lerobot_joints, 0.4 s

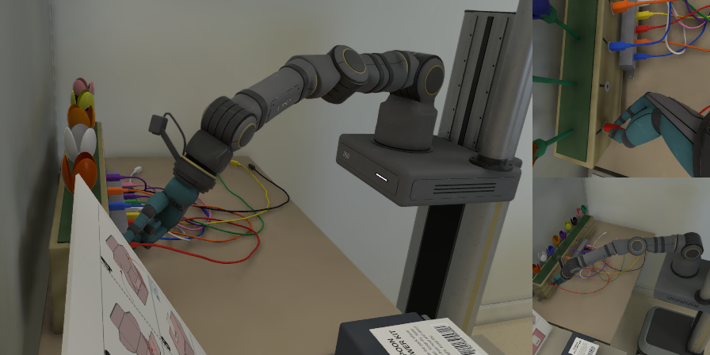R joints -16 83 45 30 114 -45 0, 701 306 99, 75 54 -38, -8 -50 -86, 1, tips 13 30 104, 13 48 106, 6 38 53. Torso joints 588. Base. Camera 740 908 413, -34 -88 -33, -94 33 10
{"j1.pos": -16.5, "j2.pos": 83.5, "j3.pos": 44.6, "j4.pos": 30.3, "j5.pos": 114.1, "j6.pos": -44.7, "j7.pos": -0.5, "grip.pos": 1, "thumb_x.pos": 13.0, "thumb_y.pos": 30.0, "thumb_z.pos": 103.8, "index_x.pos": 13.3, "index_y.pos": 47.9, "index_z.pos": 105.8, "middle_x.pos": 5.6, "middle_y.pos": 38.3, "middle_z.pos": 52.5, "t1.pos": 587.6, "forward.pos": 0.0, "left.pos": 0.0, "turn_left.pos": 0.0}

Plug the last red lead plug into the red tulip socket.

{"j1.pos": -20.0, "j2.pos": 88.0, "j3.pos": 46.7, "j4.pos": 19.4, "j5.pos": 115.8, "j6.pos": -47.0, "j7.pos": -6.6, "grip.pos": 1, "thumb_x.pos": 14.4, "thumb_y.pos": 46.8, "thumb_z.pos": 97.5, "index_x.pos": 17.8, "index_y.pos": 27.5, "index_z.pos": 96.8, "middle_x.pos": 5.6, "middle_y.pos": 38.4, "middle_z.pos": 52.5, "t1.pos": 587.7, "forward.pos": 0.0, "left.pos": 0.0, "turn_left.pos": 0.0}
